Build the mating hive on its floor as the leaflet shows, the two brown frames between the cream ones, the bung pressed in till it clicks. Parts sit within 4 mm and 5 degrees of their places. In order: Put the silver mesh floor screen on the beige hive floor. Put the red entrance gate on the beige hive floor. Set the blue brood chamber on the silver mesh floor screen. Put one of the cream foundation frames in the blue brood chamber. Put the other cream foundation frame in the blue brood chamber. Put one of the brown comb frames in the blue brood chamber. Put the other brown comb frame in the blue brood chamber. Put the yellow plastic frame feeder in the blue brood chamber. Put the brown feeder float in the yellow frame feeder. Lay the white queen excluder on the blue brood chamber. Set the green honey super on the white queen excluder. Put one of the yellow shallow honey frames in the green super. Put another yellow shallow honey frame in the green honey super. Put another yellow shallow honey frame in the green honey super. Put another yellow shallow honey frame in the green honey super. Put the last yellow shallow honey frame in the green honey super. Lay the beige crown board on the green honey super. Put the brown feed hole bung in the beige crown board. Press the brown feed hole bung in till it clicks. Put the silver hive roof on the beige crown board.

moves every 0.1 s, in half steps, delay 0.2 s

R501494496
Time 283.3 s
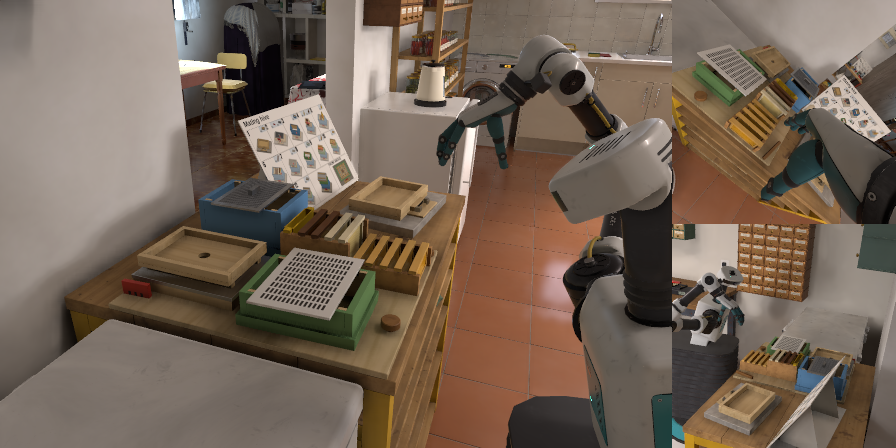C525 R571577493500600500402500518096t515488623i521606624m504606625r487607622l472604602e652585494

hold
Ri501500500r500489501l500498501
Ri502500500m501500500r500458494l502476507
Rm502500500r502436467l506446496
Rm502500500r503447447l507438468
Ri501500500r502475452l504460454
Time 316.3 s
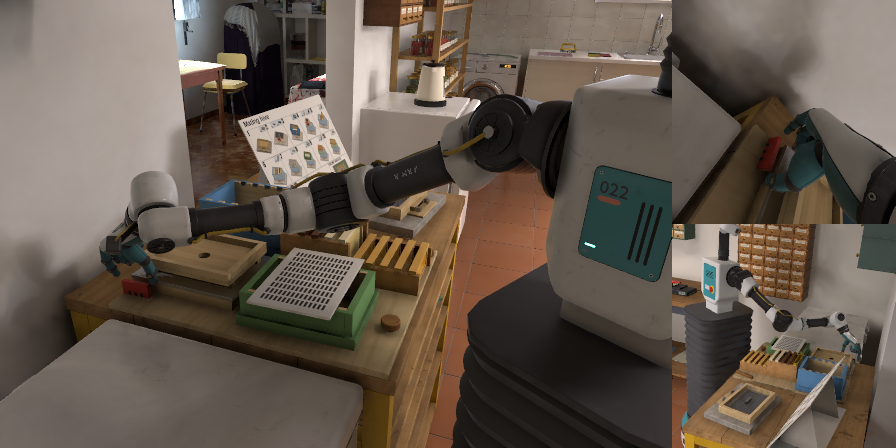C525 R405632466508597524405500531047t515504624i515590625m506543574r490540566l479539559e506587457

hold
hold
hold
Rt500507500i500495500
hold
Ri500495500
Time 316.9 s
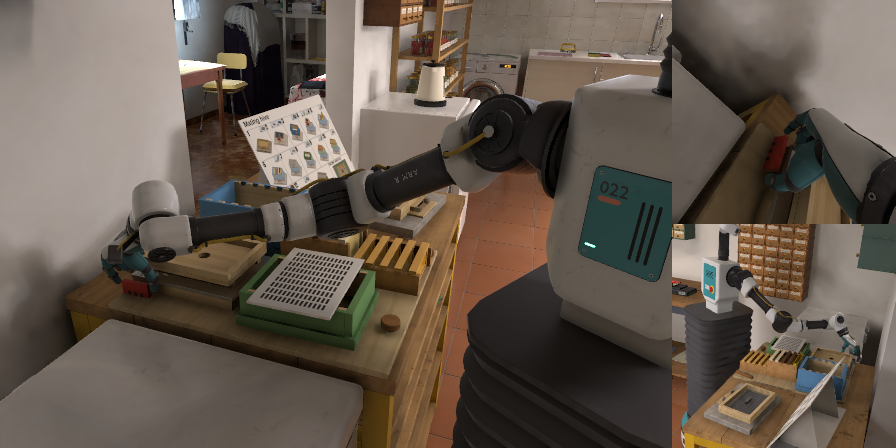C525 R405633466508597525405500531043t515507624i515587625m506543574r490540566l479539559e506588456

Rt500505500i500495500
Rt500504500i500495500
Rt500499500i500499500
Rt501505500i501495500
Rt501511499i501489499m500500497r500500497l500500498
Rt501517499i501484499
R502480498m500500497r500500497l501500497
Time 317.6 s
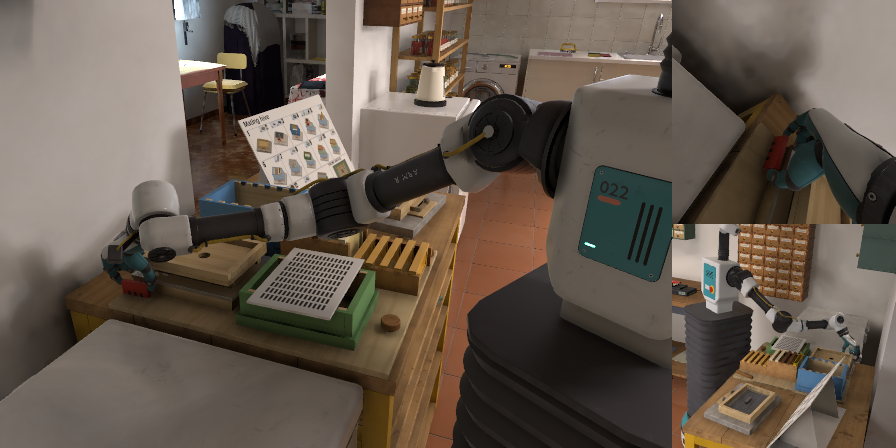C525 R405633466508597525405500531037t515511624i515583625m506543574r490540566l479539559e506588456

R502462498t500517498i501483498m500500497r500500497
R504436501t501517498m500500497r500500497l501501498
R506422501500502500500m500500497l501501498
R509416506500514500500m500500497r500500497l500500498
R514422511498526500500m500500497l500500498
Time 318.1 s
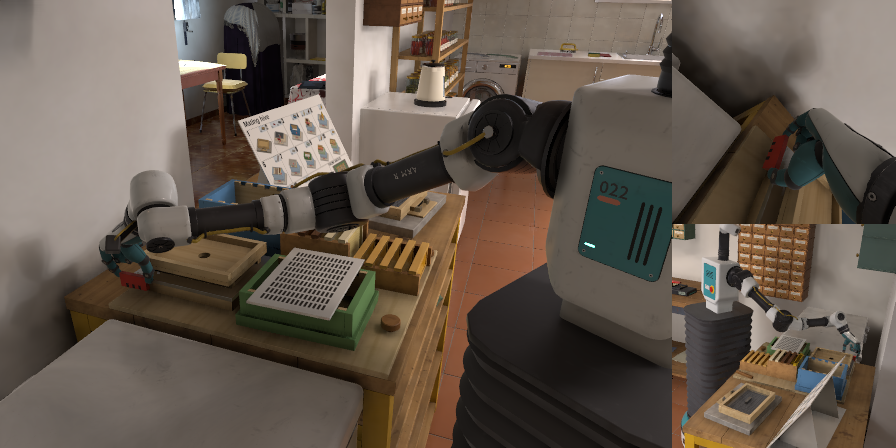C525 R405625466507597525405499531035t515512624i515582625m507544569r490540561l479540555e505583460

R519430518498534500500
R522438523500536500500m500500497r500501498l500501498
R525446526500538500500
R527448528500538500500
R529450529500538500500t500517498m500501499r500501499l500501499
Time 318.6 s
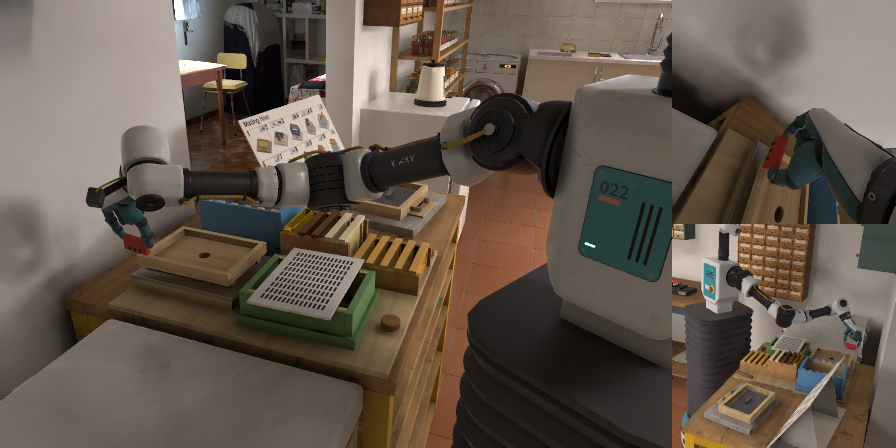C525 R409607470513597521415500553035t515512624i515582625m507544564r490541558l479541552e502576461

R529452527500536500500
R524462522500528498500
R517472514500520498500r499501499
R513484507
R508492502502504500500
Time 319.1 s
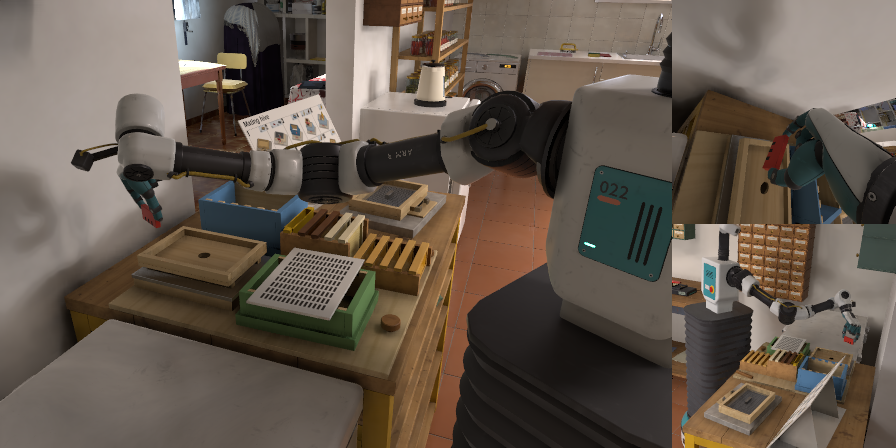C525 R414597476519597516435500576036t515512624i515582625m507545563r490542557l478542551e499573459

hold
hold
hold
B500500498
B499501490
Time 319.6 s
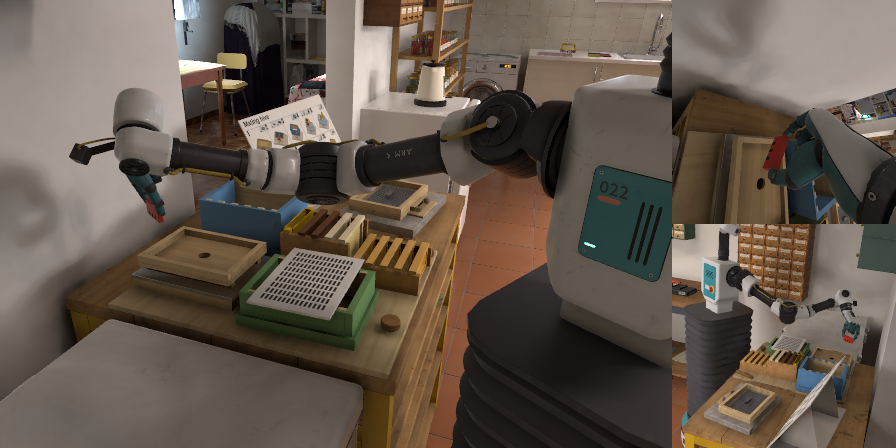C525 R415596477519597516437500578036t515512624i515582625m507545563r490542556l478542551e499573459

B498501479
B497502468
R506494501 B497502457
B496503448
B495504439
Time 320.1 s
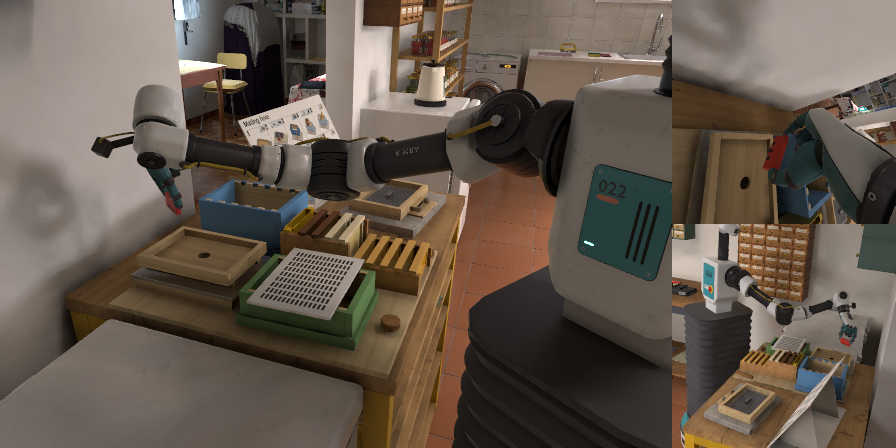C525 R425596493521597514445500583036t515512624i515582625m507545563r490542556l478542551e507573467

B495504433
B494504427
B494505422
B494505419
B494505417
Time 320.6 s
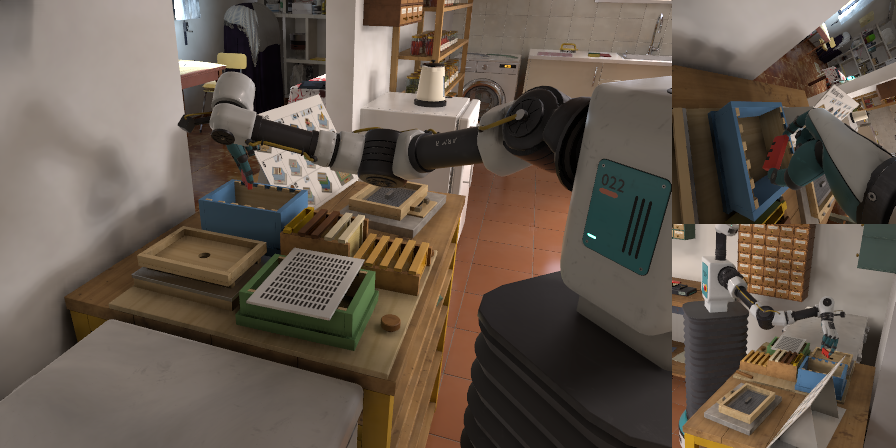C525 R466596536524597508470500595036t515512624i515582625m507545563r490542556l478542551e534573486

B493505419
B493505421
B494505426
B495504430
B495504437
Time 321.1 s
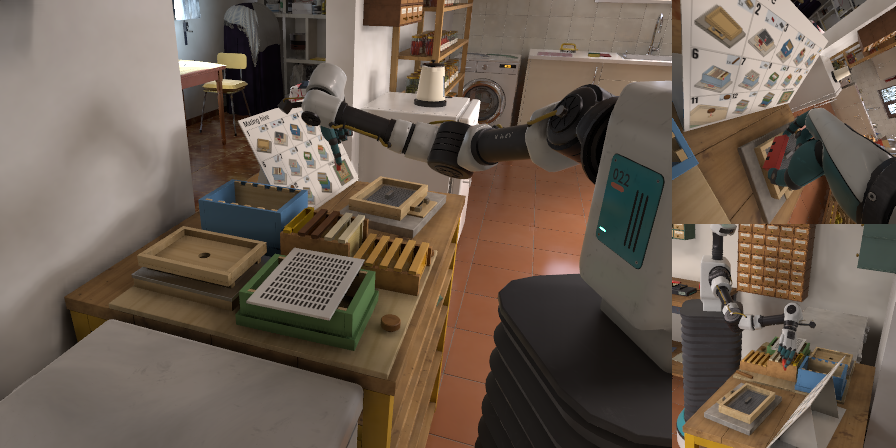C525 R514596564525597501496500600036t515512624i515582625m507545563r490542556l478542551e571573500

B496503446
B496503455
B497502465
B498502476
B499501488
